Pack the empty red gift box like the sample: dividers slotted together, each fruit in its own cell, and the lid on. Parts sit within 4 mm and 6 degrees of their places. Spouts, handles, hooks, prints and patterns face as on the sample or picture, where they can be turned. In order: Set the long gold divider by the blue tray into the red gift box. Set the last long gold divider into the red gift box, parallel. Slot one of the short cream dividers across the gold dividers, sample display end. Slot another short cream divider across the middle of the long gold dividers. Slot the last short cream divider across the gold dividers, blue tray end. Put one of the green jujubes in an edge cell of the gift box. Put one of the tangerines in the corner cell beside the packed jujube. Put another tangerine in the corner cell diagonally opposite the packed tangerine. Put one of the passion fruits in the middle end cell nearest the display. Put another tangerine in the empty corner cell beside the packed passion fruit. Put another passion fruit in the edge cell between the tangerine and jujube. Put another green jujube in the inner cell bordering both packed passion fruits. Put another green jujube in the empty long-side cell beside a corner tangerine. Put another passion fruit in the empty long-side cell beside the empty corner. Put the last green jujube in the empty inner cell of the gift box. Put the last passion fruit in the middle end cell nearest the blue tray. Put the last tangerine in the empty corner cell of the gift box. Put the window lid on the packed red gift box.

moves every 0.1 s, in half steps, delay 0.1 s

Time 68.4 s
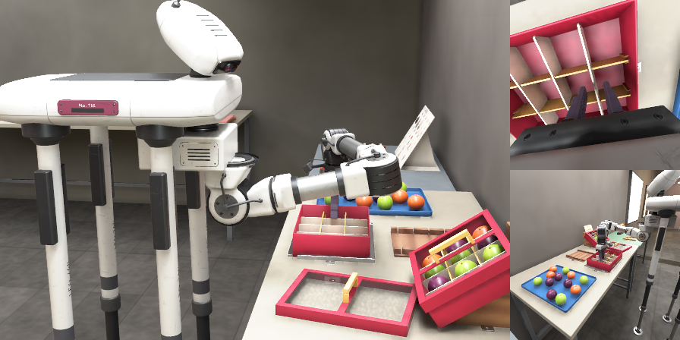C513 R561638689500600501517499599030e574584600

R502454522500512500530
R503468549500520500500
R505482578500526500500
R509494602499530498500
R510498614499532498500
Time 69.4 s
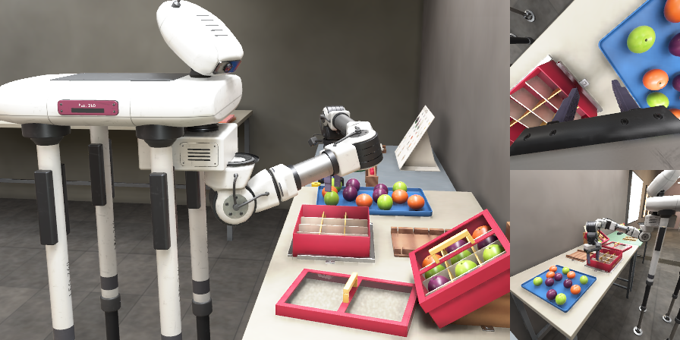C513 R565629731500600500558500582060e567579644

R510504614502532499500
R508520595502530499500
R506536569502526499500
R505540539502518499500
R504534518502512499500
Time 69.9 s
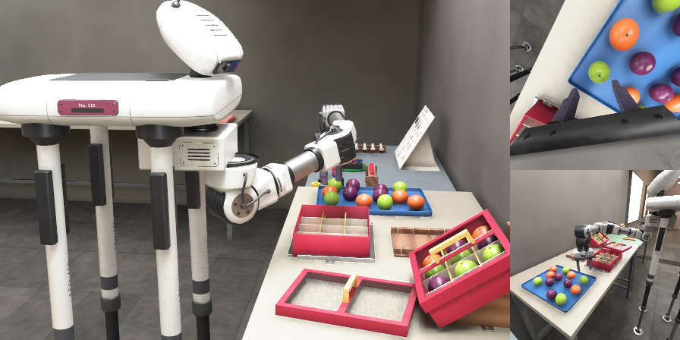C513 R567634754499600499577501564060e556584666

R502520503
hold
hold
hold
hold
R500508500
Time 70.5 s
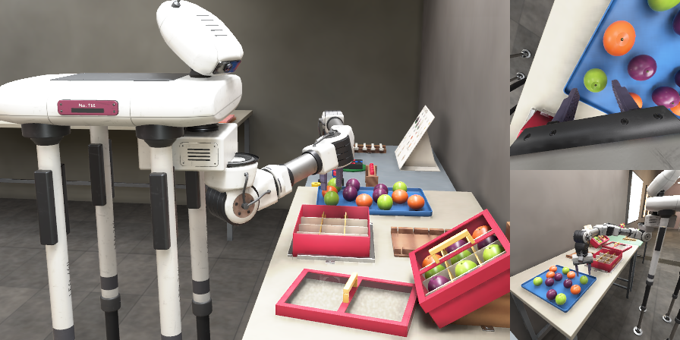C513 R567637755500600500579500562060e557585666

R502518499500500500497
R502532499
R502540499
R500536500
R500526500500500500497
